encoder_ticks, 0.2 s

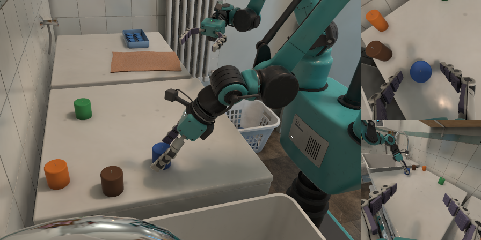R joints 58 28 162 76 102 88, 404 -318 175, 69 68 -24, 70 -72 -1, 116. L joints -5 33 149 15 60 153, 619 71 38, 48 -26 -84, -47 -88 0, 98. Torso joints 140. Camera 769 659 534, -26 -80 -54, -96 28 5
2709,2370,3894,2912,3209,3045,116,1992,2429,3740,2216,2727,3785,98,140

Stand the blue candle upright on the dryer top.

2709,2371,3894,2913,3210,3045,116,1990,2445,3750,2215,2728,3787,98,140
